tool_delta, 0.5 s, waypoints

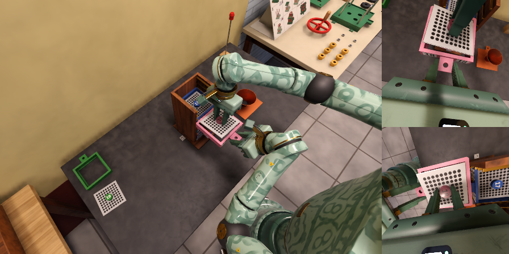R 98 616 362, 0 98 -18, -71 13 70, 26. L 157 650 299, -44 77 45, 72 0 70, 31. Base. Camera 895, -1 88 47, 100 1 0

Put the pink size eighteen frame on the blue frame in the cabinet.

R498502523489490500487 L500500499500500500485
